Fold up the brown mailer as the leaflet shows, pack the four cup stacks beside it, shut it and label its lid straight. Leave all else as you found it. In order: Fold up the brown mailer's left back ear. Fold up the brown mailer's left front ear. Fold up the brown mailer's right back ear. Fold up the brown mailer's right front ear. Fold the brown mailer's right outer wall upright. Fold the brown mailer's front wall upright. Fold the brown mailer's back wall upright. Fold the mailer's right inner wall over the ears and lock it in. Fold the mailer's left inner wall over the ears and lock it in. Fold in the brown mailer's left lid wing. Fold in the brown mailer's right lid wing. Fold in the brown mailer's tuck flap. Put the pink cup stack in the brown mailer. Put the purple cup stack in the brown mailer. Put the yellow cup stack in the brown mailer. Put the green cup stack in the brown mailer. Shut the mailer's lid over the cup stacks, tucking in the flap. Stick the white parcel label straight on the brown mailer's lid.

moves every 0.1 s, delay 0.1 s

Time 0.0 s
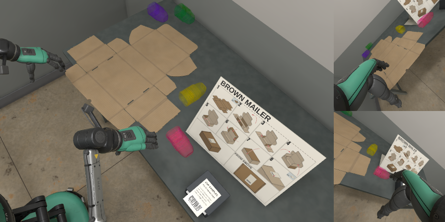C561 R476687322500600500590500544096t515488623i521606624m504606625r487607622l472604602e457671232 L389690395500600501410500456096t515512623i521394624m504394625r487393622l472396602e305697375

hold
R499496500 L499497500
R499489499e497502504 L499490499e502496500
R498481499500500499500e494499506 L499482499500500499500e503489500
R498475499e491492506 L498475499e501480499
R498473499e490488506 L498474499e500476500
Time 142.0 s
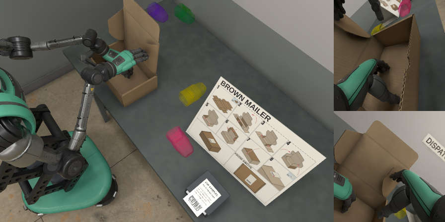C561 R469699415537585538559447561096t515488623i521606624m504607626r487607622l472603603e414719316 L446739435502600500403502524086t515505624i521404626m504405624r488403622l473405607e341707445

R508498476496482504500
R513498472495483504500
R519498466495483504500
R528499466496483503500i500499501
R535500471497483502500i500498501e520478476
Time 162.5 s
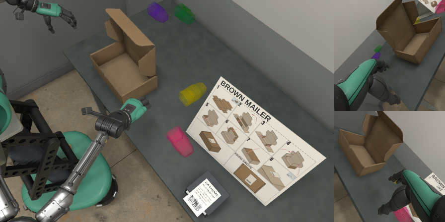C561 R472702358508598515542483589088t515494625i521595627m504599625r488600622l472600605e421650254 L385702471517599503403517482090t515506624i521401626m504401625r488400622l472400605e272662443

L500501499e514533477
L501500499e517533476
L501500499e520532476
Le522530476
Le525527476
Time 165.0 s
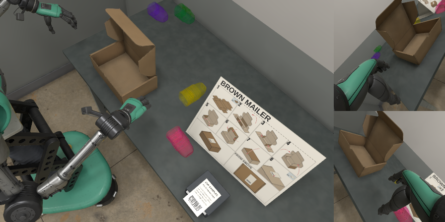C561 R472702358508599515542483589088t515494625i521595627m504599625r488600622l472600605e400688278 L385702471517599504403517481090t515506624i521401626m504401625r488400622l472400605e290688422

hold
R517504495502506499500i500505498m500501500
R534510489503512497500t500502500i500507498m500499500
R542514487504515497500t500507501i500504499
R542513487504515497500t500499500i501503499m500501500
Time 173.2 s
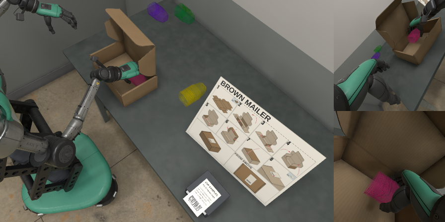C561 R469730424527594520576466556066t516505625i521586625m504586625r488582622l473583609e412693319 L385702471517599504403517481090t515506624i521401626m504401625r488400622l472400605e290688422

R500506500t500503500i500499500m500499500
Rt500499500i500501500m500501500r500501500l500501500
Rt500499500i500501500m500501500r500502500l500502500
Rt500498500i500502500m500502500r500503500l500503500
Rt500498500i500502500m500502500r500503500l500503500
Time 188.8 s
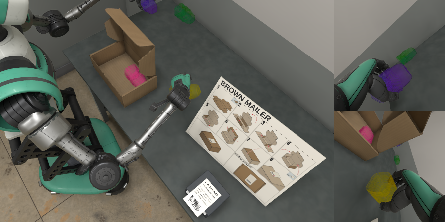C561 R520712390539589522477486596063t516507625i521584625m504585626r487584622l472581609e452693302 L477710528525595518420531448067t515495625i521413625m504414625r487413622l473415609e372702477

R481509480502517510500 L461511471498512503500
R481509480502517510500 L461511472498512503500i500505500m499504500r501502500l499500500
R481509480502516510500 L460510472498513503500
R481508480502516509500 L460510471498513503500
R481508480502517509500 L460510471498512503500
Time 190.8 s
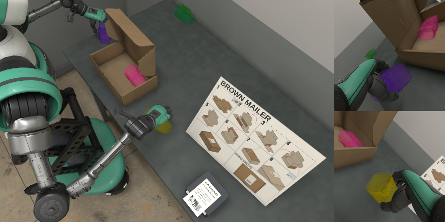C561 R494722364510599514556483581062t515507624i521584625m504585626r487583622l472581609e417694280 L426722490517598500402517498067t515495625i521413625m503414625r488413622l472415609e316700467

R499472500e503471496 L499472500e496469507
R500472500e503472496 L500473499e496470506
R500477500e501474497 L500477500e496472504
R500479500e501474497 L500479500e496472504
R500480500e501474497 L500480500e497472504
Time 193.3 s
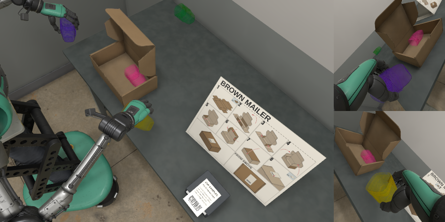C561 R475702357508599515544483588062t515507624i521584625m504585626r487583622l472581609e413669260 L390702471517598503403518483067t515495625i521413625m503414625r488413622l472415609e281673438

hold
hold
Rt499512500m500497499r501498499
hold
hold
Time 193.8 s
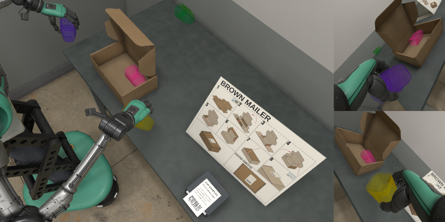C561 R475702357508599515544483588062t515507624i521584625m504585626r487583622l472581609e413669260 L390702471517598503403517483067t515495625i521413625m503414625r488413622l472415609e281673438

hold
L517501485501495498500
L535502470502489497500
L545501462502487496500e534535481
L545500463503486495500
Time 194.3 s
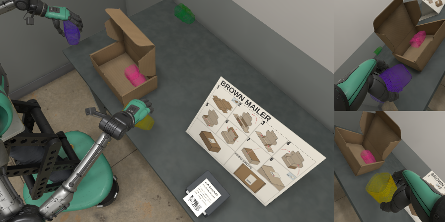C561 R475702357508599515544483588062t515507625i521584625m504585625r488583621l472581609e413669260 L397703466519598505405520476067t515495625i521413625m503414625r488413622l472415609e285677436

L545500463503486495500
L544500463503487495500
L543501463503487495500
Rt501513500i499493500r500499500 L542502465503487495500
L541503473502489496500e541511473
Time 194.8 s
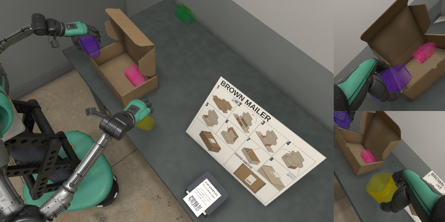C561 R475702357508599515544483588062t515507625i521584625m504585625r488583621l472581609e414669260 L420703447525596514416529454067t515495625i521413625m503414625r488413622l472415609e308694420

L539507483502491497500e535504495
L535513499e527498517
L530519513501498499500e522495522
L528521522e520495517
L526522521e519494517
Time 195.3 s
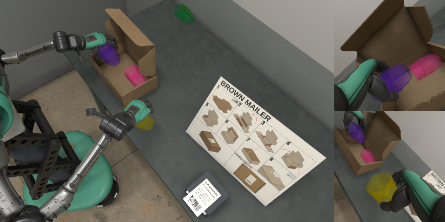C561 R476702357508599515544483588062t515508625i520585625m504585625r488583621l472581609e413669260 L440709441527594520424534444067t515495625i521413625m503414625r488413622l472415609e326696418

L520524517e513493518
L513527512e507496511
L507530507e503499502
L504530503
L502525501
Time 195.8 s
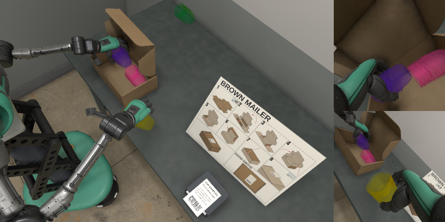C561 R476702357508599515544483588062t515508625i520585625m504585625r488583621l472581609e413670260 L450722449527594520424534444067t515495625i521413625m503414625r488413622l472415609e333693424

L501521500e500499502
L500516500t501488500m501504500r499502500e500498507
L500511502t501491500i500504500m501503500r499501500e500498507
L499506501t500497500i500501500m500501500r500501500e500499504
Lt500501500i500499500m499500500r501499500
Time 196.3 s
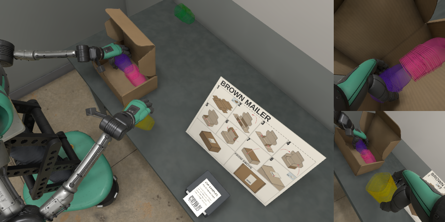C561 R475702357508599515544483588062t515508625i520585625m504585625r488583621l472581609e414670260 L451732449528594520424534445067t515495625i521413625m504414625r487413622l472415609e333693425

Lt500501500i500499500m499499500r501499500l500499500
Lt500502500i500499500m500498500r500498500l501501500
Lt500502500i500498500m500497500r500497500l501499501
Lt500503500i500497500m500497500r500496500l500496500
Ll500498500
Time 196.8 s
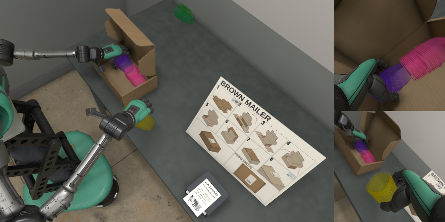C561 R476702357508599515544483588062t515508625i520585625m504585625r488583621l472581609e414669260 L451733449528594520424534445072t515498624i521411625m503411625r488411622l473413609e333693425

L500500500t500501500l499498499
Lt500499500
hold
Li500498500m500498500r500499500l501499500
Ll501498499
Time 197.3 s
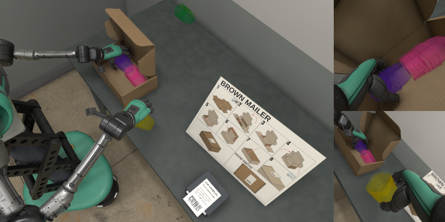C561 R475702357508599515544483588062t515508625i520585625m504585625r488583621l472581609e414669260 L451733449528594520424534444075t515499624i521408625m503409625r488408622l472410608e333693425

Li500499500m501498500l501497499
L500499500t500501500l500497499
L500496500
L499491500
L499480500
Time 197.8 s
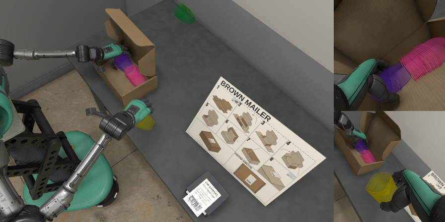C561 R475702357508599515544483588062t515508625i520585625m504585625r488583621l472581609e414669260 L451732449528594520424534444078t515500624i521407625m504407625r488407622l473406607e333693425

L498469500
L498463500
L497463499
L489467493
L480471485e485500503
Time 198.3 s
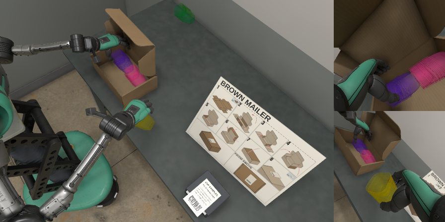C561 R475702357508599515544483588062t515508625i520585625m504585625r488583621l472581609e414669260 L449716448528594520424534444078t515500624i521407625m504407625r488407622l473405607e333692428

L469477478
L461481476500501501500
L457486487499504502500
L456490503499507503500
L456494520498510504500
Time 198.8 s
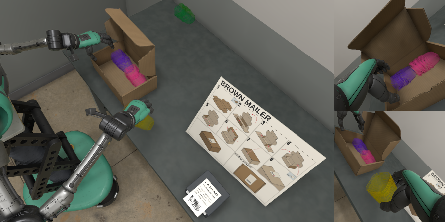C561 R475702357508599515544483588062t515508625i520585625m504585625r488583621l472581609e414669260 L431705440527594519422533447078t515500624i521407625m504407625r488407622l473405607e319692428

L456497532497512504500e449468537
L456497538497513505500e447457541
L456497538498513505500e449446539
L456496537498513504500e451435535
L456496537497513504500e457423532
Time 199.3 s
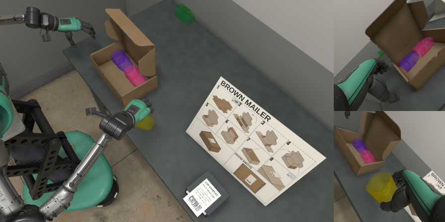C561 R475702357508599515544483588062t515508625i520585625m504585625r488583621l472581609e413669260 L408704456523597510409525466078t515500624i521407625m504407625r488407622l473405607e293674446

L459496535497512505500e467425524
L464495532498512505500e478446510
L475496522499509503500
L488498511
Ri501493500r499499501
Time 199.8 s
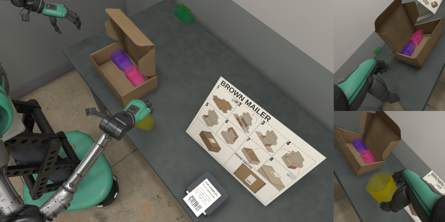C561 R475702357508599515544483588062t515508625i520585625m504585625r488583621l472581609e413669260 L390702470518598503403518484078t515500624i521407625m504407625r488407622l473405607e276644455

hold
hold
hold
L499500500
L498499499
hold
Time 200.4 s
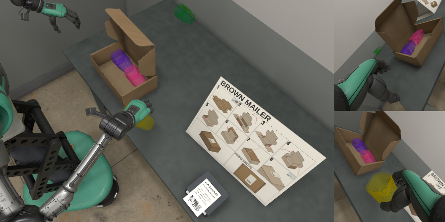C561 R475702357508599515544483588062t515508625i521585626m504585625r487584622l472581609e414669260 L390702471517598503403518484078t515500624i521407625m504407625r488407622l473405607e276644454

hold
hold
R491489520495504497500
R483478540490509494500e528512529
R480472550488512491500e536520547
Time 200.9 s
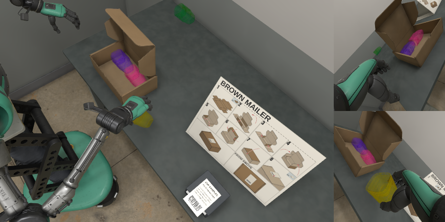C561 R473700362511599510546486588062t515508625i521585626m504585625r487583622l472581609e415670262 L390702470517598503403518484078t515500624i521407625m504407625r488407622l473405607e276645454

R480474550488512491500e535523562
R480481549488512491500
R480488549488512491500
R479498549488511491500
R479506549488511491500
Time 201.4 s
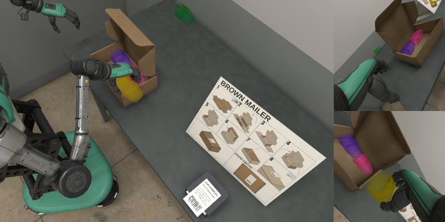C561 R464690386526595484564495577062t515508625i521585626m504585625r487583622l472581609e432680294 L390702471517598503403517484078t515500624i521407625m504407625r488407622l473405607e276644454

R479516548488511492500
R480524547488511492500
R482528544489510492500
R485530540491509492500
R493534528494506495500t501512499i499492499m500497500r501499500
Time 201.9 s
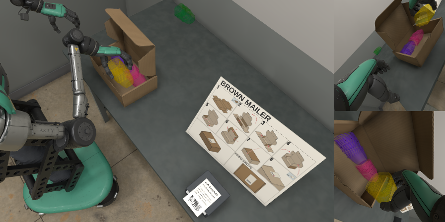C561 R455701410533585459578500562062t515508625i521585626m504585625r487583622l472581609e429682330 L390702471517598503403517484078t515500624i521407625m504407625r488407622l473405607e276644454

R500538517497503498500
R504539507
R503537502
R502535499e497504495
R501531500
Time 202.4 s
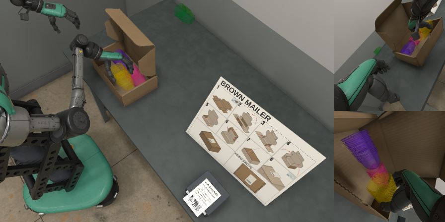C561 R454719416534582453581500559062t516508625i521585625m504585625r487583622l472581609e423683340 L390702471517598503403517484078t515500624i521407625m504407625r488407622l473405607e276644454

R501527500
R500522499
R500516499
R500510500t500509500i500495500m500498500
R500505500t500503500i500498500m500499500
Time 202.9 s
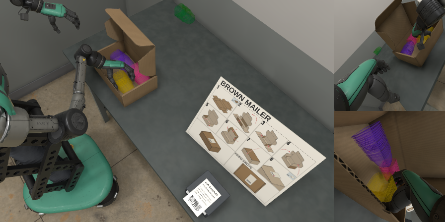C561 R455731416534582454581500559062t516508624i521585625m504585625r487583622l472581609e421684339 L390702471517598503403518484078t515500624i521407625m504407625r488407622l473405607e276644454

R500502500t500499500i500501500m500501500r500501500
Rt500499500i500501500m500502500r500502500l500502500
Rt500498500i500502500m500503500r500503500l500503500
Rt500498500i500503500m500504500r500503500l500504500
Rt500496500i500504500m500506500r500504500l500503500
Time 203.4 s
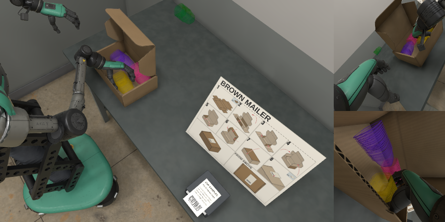C561 R455732416534582454581500559066t516505624i521587625m503586625r487585622l472583609e421684339 L390702471517598503403518484078t515500624i521407625m504407625r488407622l473405607e276644454

Rm501506500l500503500
Rt500496500m501507500
Rt500496500m501507500r500501500
Rm501508500
Rt500495499
